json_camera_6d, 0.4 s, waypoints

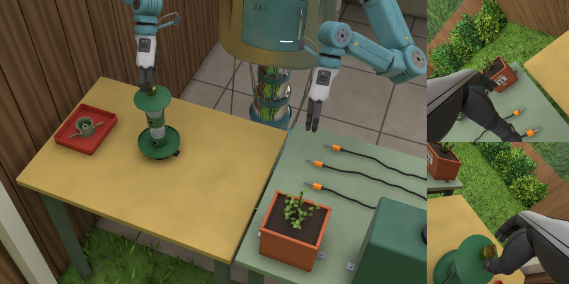R -183 -181 1552, 3 66 75, -16 75 -64, 50, tips 13 14 124, 20 80 125, 3 79 125. L 281 -84 1472, 2 65 76, 27 -74 62, 96, tips 15 12 123, 21 -106 124, 4 -106 125. Base. Camera 2137, -2 -65 -76
{"right": {"position": [-0.183, -0.181, 1.552], "rotation": [0.987, 0.102, -0.127, -0.160, 0.749, -0.643], "gripper": 0.050, "thumb": [0.013, 0.014, 0.124], "index": [0.020, 0.080, 0.125], "middle": [0.003, 0.079, 0.125]}, "left": {"position": [0.281, -0.084, 1.472], "rotation": [-0.963, -0.191, 0.188, 0.267, -0.739, 0.619], "gripper": 0.096, "thumb": [0.015, 0.012, 0.123], "index": [0.021, -0.106, 0.124], "middle": [0.004, -0.106, 0.125]}, "base": [0.000, 0.000, 0.000]}

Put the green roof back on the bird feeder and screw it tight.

{"right": {"position": [-0.194, -0.224, 1.532], "rotation": [0.996, 0.041, -0.075, -0.080, 0.754, -0.652], "gripper": 0.075, "thumb": [0.015, 0.001, 0.124], "index": [0.021, 0.092, 0.125], "middle": [0.004, 0.092, 0.126]}, "left": {"position": [0.281, -0.083, 1.472], "rotation": [-0.963, -0.192, 0.187, 0.267, -0.739, 0.619], "gripper": 0.096, "thumb": [0.015, 0.012, 0.123], "index": [0.021, -0.106, 0.124], "middle": [0.004, -0.106, 0.125]}, "base": [0.000, 0.000, 0.000]}
